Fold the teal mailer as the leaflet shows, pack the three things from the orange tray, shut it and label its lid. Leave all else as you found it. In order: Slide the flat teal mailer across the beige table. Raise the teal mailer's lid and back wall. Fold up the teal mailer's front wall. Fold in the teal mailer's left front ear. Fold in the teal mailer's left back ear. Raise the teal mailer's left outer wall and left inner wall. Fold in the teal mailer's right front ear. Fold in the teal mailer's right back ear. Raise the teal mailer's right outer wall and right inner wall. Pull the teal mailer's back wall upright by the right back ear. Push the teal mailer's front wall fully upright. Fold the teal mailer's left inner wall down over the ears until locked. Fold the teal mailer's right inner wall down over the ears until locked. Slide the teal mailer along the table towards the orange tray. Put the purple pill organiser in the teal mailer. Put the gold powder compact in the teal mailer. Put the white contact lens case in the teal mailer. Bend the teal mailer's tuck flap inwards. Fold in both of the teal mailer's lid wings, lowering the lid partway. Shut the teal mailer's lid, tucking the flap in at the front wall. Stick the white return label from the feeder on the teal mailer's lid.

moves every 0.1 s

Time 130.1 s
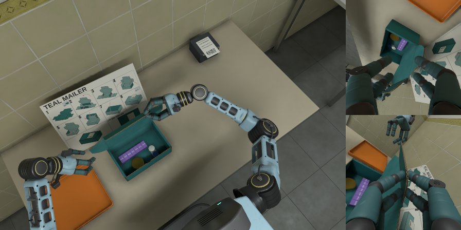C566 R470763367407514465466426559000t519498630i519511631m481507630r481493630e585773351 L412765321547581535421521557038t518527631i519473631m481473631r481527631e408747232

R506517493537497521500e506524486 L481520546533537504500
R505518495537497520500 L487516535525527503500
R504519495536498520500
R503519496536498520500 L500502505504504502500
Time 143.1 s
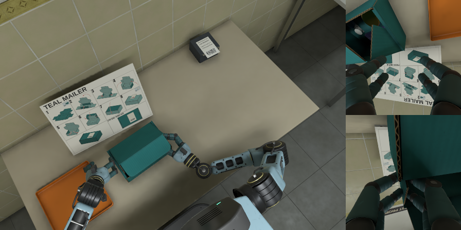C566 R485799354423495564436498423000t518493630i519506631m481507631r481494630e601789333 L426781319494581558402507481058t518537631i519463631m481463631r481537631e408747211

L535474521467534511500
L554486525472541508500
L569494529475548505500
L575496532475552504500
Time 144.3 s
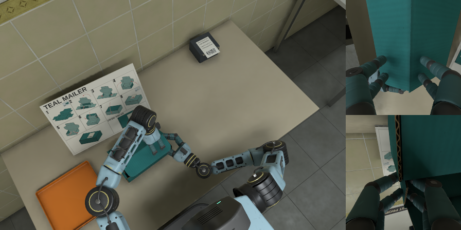C566 R485799354423495564436498423000t518493631i519506631m481507631r481494630e601789333 L474782342507599489442513580058t518537631i519463631m481463631r481537631e440738278

hold
L500500499
hold
Rt500513494i500476485m500477486r500517491
Rt500505498i500490495m500490495r500507497 L499501498
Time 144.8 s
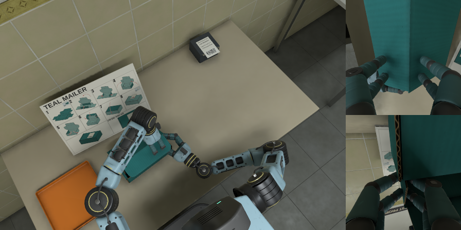C566 R485799354423495564436498423000t518493631i519506631m481507631r481494630e601789333 L474783342507599490441512580058t518537631i519463631m481463631r481537631e439738278

Rt500499500i500501500m500501500r500499500 L499503497500499501500
R506500489t500497500i500503500m500503500r500497500 L498504496501498501500
R514501478501501500500t500496500i500504500m500504500r500495500 L498504496501497501500
R520501471500500500500t500487500i500515499m500512500r500486500
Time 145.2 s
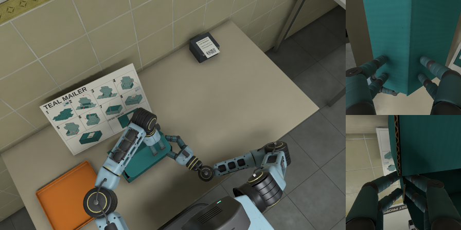C566 R488800350424494564436498423006t518488631i519510632m481512631r481490630e602789332 L474784341506599491439511578058t518537631i519463631m481463631r481537631e438739277

R521500474499497500500t500486500i500513500m500511500
R518499489494488499500t500492500m500508500r500492501
R513499507490479498500t500499500i500503500
R511497519487472498500m500501500
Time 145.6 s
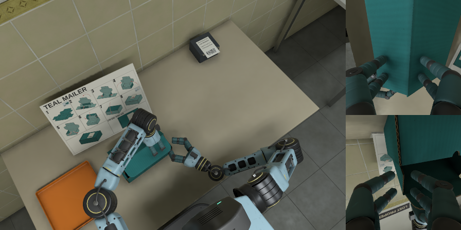C566 R494800347414500551449492414027t518478631i519521632m481521631r481480631e611780333 L474785341506599491438511578058t518537631i519463631m481463631r481537631e438739277

R511496521485469498500r500499500
R509497521486471497500
R505500521488476496500
R499504522491483496500
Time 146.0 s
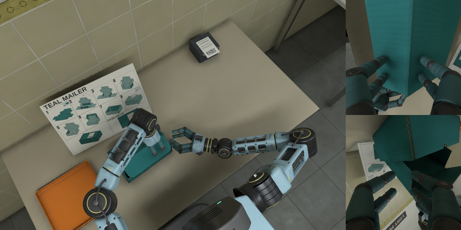C566 R496799353403507521478479405026t518479631i519521632m481521631r481479631e618762336 L474785341506599491439511578058t518537631i519463631m481463631r481537631e438739277

R490507521495492497500
R485506516499498499500
R488503508
R495500502501501500500
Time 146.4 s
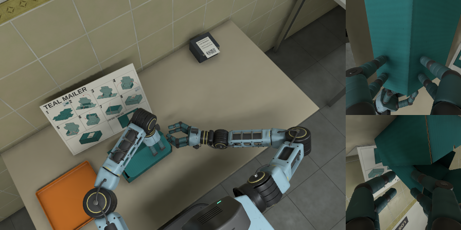C566 R492801359402510514484476404026t518479631i519521632m481521631r481479631e615765338 L474785341506599491439511578058t518537631i519463631m481463631r481537631e438739277

R499499499
hold
hold
Lm500501499
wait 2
L499500498
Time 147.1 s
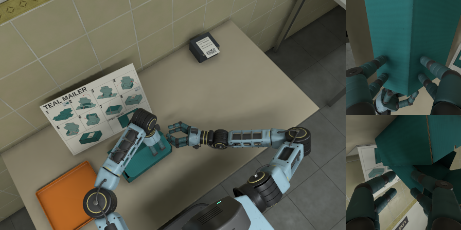C566 R492801359402510515483476404026t518479631i519521632m481521631r481479631e615765338 L474785341506599491439511578058t518537631i519463631m481463630r481537631e438739277

Lm500500501
hold
hold
R499503495500501500500
R499507493500502500500
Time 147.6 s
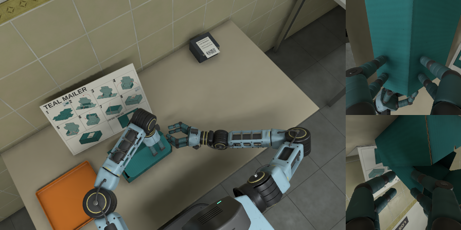C566 R492802359402510515483476404026t518479631i519521632m481521631r481479631e615765338 L473785341506599491438511578058t518537631i519463631m481463631r481537631e437739277

R500510494
R500509497 L499500498501501500500
L499502498504501503500m500499500
L499505498508501506500e493496495
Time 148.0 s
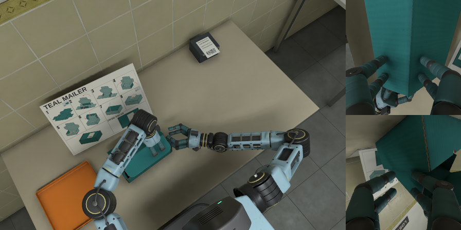C566 R492804358402510517482476405026t518479631i519521631m481521631r481479631e615767338 L473785341504600494439507579058t518537631i519463631m481463631r481537631e437739277

L498509499512501509500
Ri500500499 L497511500513501509500
L496513503511501508500
L494515505509500506500
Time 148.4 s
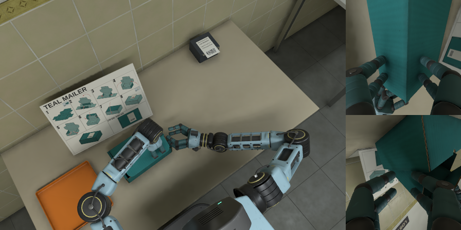C566 R492804358402510517482476405026t518479631i519521631m481521631r481479631e615768338 L472789342494599508440490579059t518537631i519462631m481462631r481537631e433738274

L492516508504500503500i500501500m500501500
Ri500499500 L491515510500500500500
L491513511496500497500
L491511511494500495500i500503501m500502500
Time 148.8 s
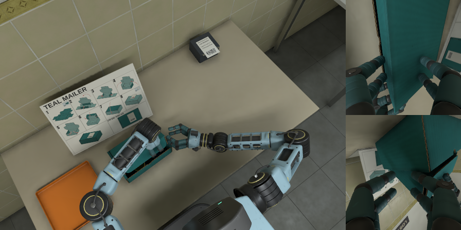C566 R492804358402510517481476405026t518479631i519521631m481521631r481479631e614768338 L470793345493599508440489579060t518537631i519461631m481461631r481537631e434741275

L493507507m500503500
L496504504498500498500
Li500505500m500504500
Li500506500m500505500
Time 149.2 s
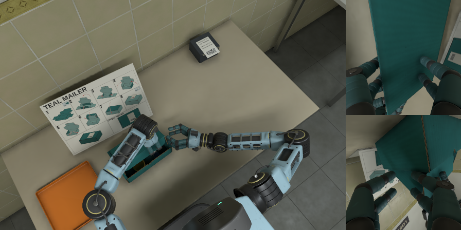C566 R492804358402510517482476405026t518479631i519521631m481521631r481479631e614768338 L469795347497600504440495580060t518537631i519460631m481461631r481537631e436742276

hold
Ri500499501 Lt501500500i500506500m500506500
Li500506499
Li500506499
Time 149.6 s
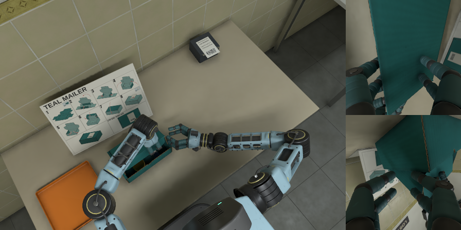C566 R492804358402510517482476405026t518479631i519521632m481521631r481479631e615768338 L469795347497600504440495580059t519537631i519462631m481462631r481537631e436742276

Ri500499500 Li500506499m500505500
L499504499503500502500i500506500m500505500
L501509496507499506500t500500501
L503513494511499509500
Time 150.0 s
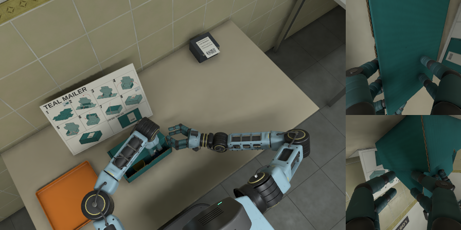C566 R492804358402510517482476405026t518479631i519521632m481521631r481479631e615768338 L469797346492599509440488579058t519538631i519464631m481464631r481538631e435742275

L504516493513500510500
Ri500499499 L507512489510500507500t499499500e493498495
L511505483503500502500r500499501e494498495
L512502482494500495500m500503500e497500497
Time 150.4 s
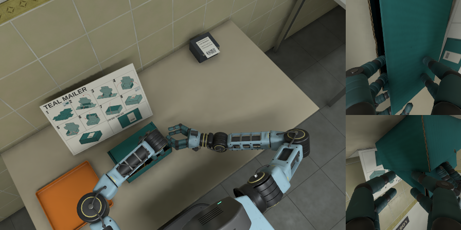C566 R492804358402510516482476405027t518479631i519522631m481521631r481479631e614767338 L472800343484597519441475577060t518541631i519465631m481465631r481542631e432742273

L509504487486500489500t500497499i500506499m500505499r500494500
L505508493484500487500t500493499i500509499m500509499r500487499
L502512496485500489500i500508499m500508499r500488499
L502514496489500492500t500492500i500510499m500509499r500486499
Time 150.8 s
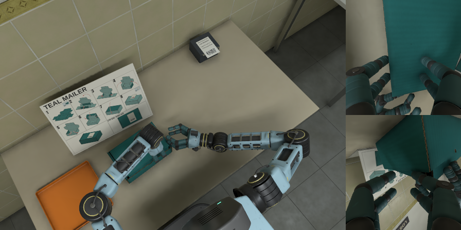C566 R492804358402510516482476405027t518479631i519522631m481521631r481479631e615768338 L474802340496600504439494579053t518538631i519468631m481469631r481539631e433744274

Ri500498500 L501515497t500492499i500512498m500511498r500485498
L501512497t500492499i500513498m500512498r500484498
Lt500504501i500489501m500489501r500504501
Lt500507501r500510501
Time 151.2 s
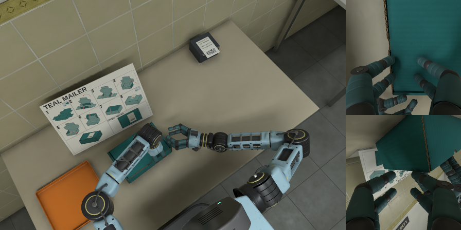C566 R492804358402510516482476405027t518479631i519522631m481521631r481479631e615768338 L474806340500600499439500579037t518531630i519477630m481478629r481528630e434747275

Lt500508501i500485501m500484501r500513501
Lt500506501i500487501m500485501r500510501
Ri500497500 Li500488501m500486501r500507501
R502499500501499499500t500492500i500506500m500508500r500492500 L500497499t500492500i500508501m500509501r500493501
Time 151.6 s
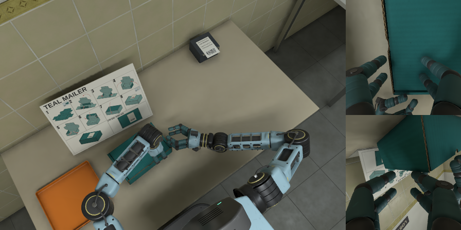C566 R492804358402510516482476405026t518479631i519521631m481521631r481478631e615768338 L474805339500600499439500579060t518538632i519462631m481460631r481539631e434747275

R509487505502497498500t500490500i500510500m500510500r500490500 L501483501t500489500i500511500m500511500r500489500
R515476512501497499500i500512499 L499471500t500488500i500512500m500511500r500489500
R519471521496501502500i500508500 L488468494501500499500t500487499i500513499m500513499r500487499
R518477531488508505500i500502500 L474474488t500487500i500513500m500513500r500487500
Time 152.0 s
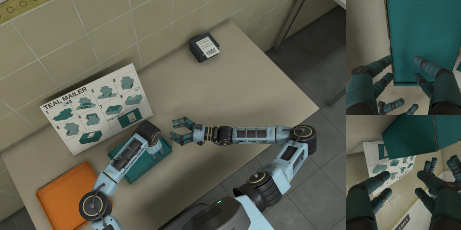C566 R497797364402510515482473405047t518469631i519532631m481531631r481469631e618760338 L472797339500600500439501579028t518522631i519478631m481475631r481525631e433744274

R516487547477518510500 L459484484502500499500t500487500i500513500m500513500r500487500e473492476
R515494560469526513500 L451490483502500499500t500495500i500506500m500511500r500488500e470495470
R516498568465531515500e497504502 L449492482502499498500t500495500i500506500m500506500r500494500e471497468
R518498570464532515500e493507505 L450492482502499498500t500497499i500504499m500503499r500497499e473498468
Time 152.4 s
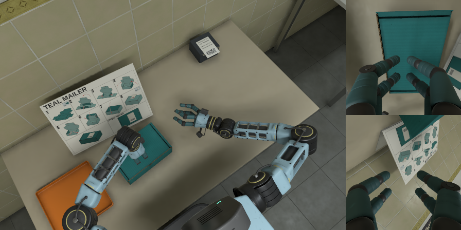C566 R502794386409506542464438431046t518469631i519531631m481531631r481469631e618758338 L455793333502600503438499579009t518513631i519487632m481487631r481513631e423742264

R518497570464532515500 L451492481503499499500t500490497i500514495m500511495r500489495
R518497570464532514500 L452491481503499499500t500499500i500501500m500502500r500498500
R517496570463532514500 L451490482
R517496570463533514500 L451491482502499499500
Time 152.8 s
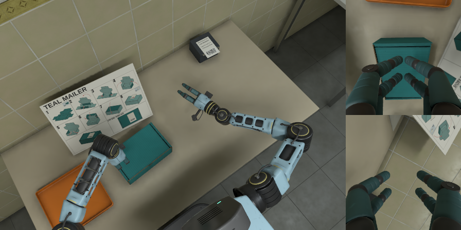C566 R509793413429517568460410482046t518469631i519531631m481531631r481469631e614760341 L438789327504600506438498578003t518510631i519491631m481490631r481510631e415742251

R517496570463533514500 L451492482502499499500
R515496565465530513500 L451491482503499499500i500499500
R512496551472524511500 L449491481503499499500e490498472
R507496533481516508500 L451491482e493496476
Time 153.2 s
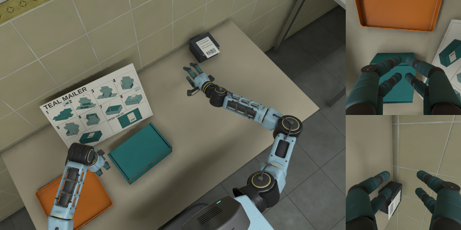C566 R515792435451538578477407530046t518469631i519531631m481531631r481469631e605760348 L419786321506599510437496577005t518511631i519489631m481490631r481511631e410742240

Re488498507 L459492484502500500500
R501499502497502500500 L470494488502500500500
R500499497 L483496493
hold
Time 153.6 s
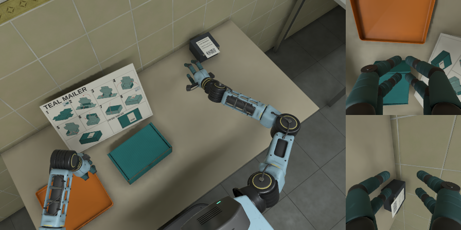C566 R515792437453541578479409535046t518469631i519531631m481531631r481469631e602759349 L409784317506599512437495577005t518511631i519489631m481490631r481511631e409740234

hold
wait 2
R500499499
hold
B500496500
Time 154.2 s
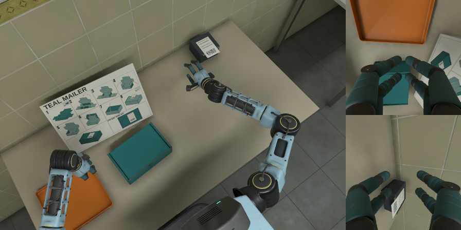C566 R515792437453541578479409535046t518469631i519531631m481531631r481469631e602759349 L409785317506599512437495577005t518511631i519489631m481490631r481511631e409740234

B500484500
B500469500
R505502502500500501500 B500456500
B500448499
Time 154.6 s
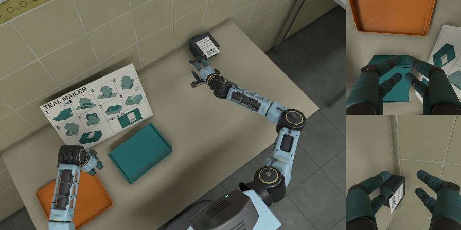C566 R523792444453541578479409535046t518469631i519531631m481531631r481469631e612759356 L418785323506599512437495577005t518511631i519489631m481490631r481511631e418740241

B500444499
B500444499
R498498497 B500449500
B500459500
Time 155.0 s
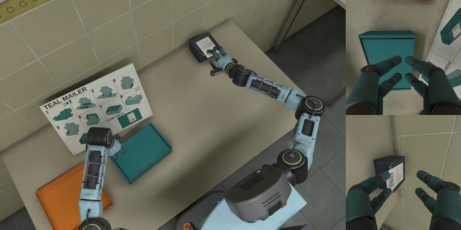C566 R544792458453541578479409535046t518469631i519531631m481531631r481469631e631759370 L439784338506599511437495577005t518511631i519489631m481490631r481511631e437740255

B500472500
B500486500
hold
hold
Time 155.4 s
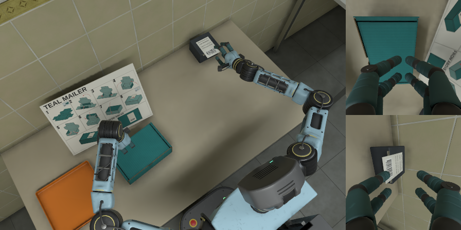C566 R550792463453541578479409535046t518469631i519531631m481531631r481469631e637759375 L445785343506599511437495577005t518511631i519489631m481490631r481511631e444740260

hold
hold
hold
hold
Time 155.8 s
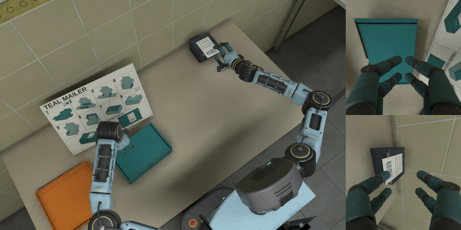C566 R550792463453541578479409535046t518469631i519531631m481531631r481469631e637759374 L444785342506599512437495577005t518511631i519489631m481490631r481511631e443740260

hold
hold
R500514499507500504500t500505500i500495500m500495500r500505500
R501529500513500507500
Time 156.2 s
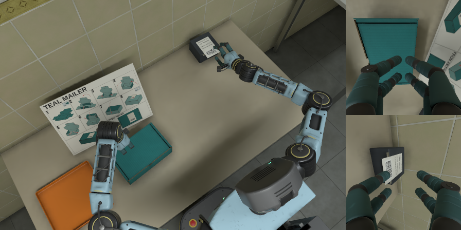C566 R550793463453539579480408533044t518470631i519531631m481530631r481470631e637760374 L444785342506599512437495577005t518511631i519489631m481490631r481511631e443740260

R500541499517500510500t500505500i500495500m500495500r500505500
R499542500518499510500t500505500i500495500m500494500r500505500
R496534506515499509500t500505500i500495500m500494500r500505500
R492523514511500506500t500505500i500495500m500494500r500505500
